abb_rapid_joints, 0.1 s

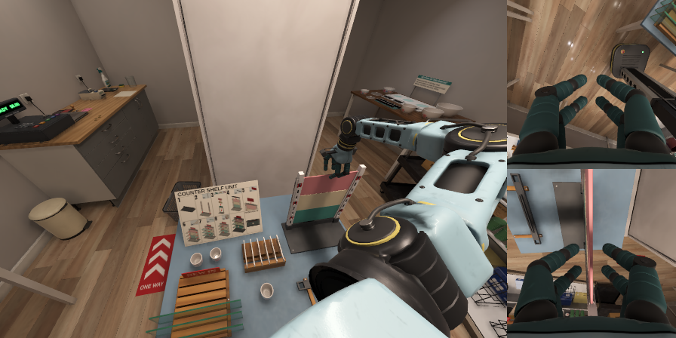R joints 39 107 -61 81 106 -67 6, 317 -663 1156, 8 -5 -100, 86 -50 9, 31, tips 19 -24 131, 19 23 131, -19 23 131, -19 -23 131. L joints 95 133 -84 130 -86 100 -92, 204 498 1226, 0 0 -100, 0 -100 0, 12, tips 19 15 131, 19 -14 131, -19 -14 131, -19 14 131. Torso joints 917. Base. Head -40 40. Camera 116 -56 1627, 59 -49 -64, -64 -77 0
T_ROB_R: MoveAbsJ [39.3,107.1,-60.7,81.4,106.0,-67.4,6.1], vmax, fine, tool0;
T_ROB_R: g_MoveTo 31.0;
T_ROB_R: Set_thumb [18.7,-24.2,130.7];
T_ROB_R: Set_index [18.6,23.0,131.1];
T_ROB_R: Set_middle [-18.6,23.4,130.9];
T_ROB_R: Set_ring [-18.6,-23.3,130.6];
T_ROB_L: MoveAbsJ [95.3,132.5,-84.3,129.7,-86.5,99.8,-92.5], vmax, fine, tool0;
T_ROB_L: g_MoveTo 12.3;
T_ROB_L: Set_thumb [18.6,14.5,131.2];
T_ROB_L: Set_index [18.6,-13.9,131.1];
T_ROB_L: Set_middle [-18.6,-13.9,131.1];
T_ROB_L: Set_ring [-18.6,14.2,131.1];
Set_torso [917.2];
Set_base [0.0,0.0,0.0];
Set_head [-40.0,40.0];

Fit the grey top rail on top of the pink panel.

T_ROB_R: MoveAbsJ [38.8,118.3,-60.9,97.5,100.8,-65.2,17.2], vmax, fine, tool0;
T_ROB_R: g_MoveTo 38.9;
T_ROB_R: Set_thumb [18.7,-27.7,130.6];
T_ROB_R: Set_index [18.6,27.5,130.9];
T_ROB_R: Set_middle [-18.6,26.7,130.7];
T_ROB_R: Set_ring [-18.6,-26.7,130.4];
T_ROB_L: MoveAbsJ [95.3,132.6,-84.3,129.6,-86.5,99.8,-92.7], vmax, fine, tool0;
T_ROB_L: g_MoveTo 12.6;
T_ROB_L: Set_thumb [18.6,14.7,131.3];
T_ROB_L: Set_index [18.6,-13.9,131.2];
T_ROB_L: Set_middle [-18.6,-13.9,131.2];
T_ROB_L: Set_ring [-18.6,14.6,131.2];
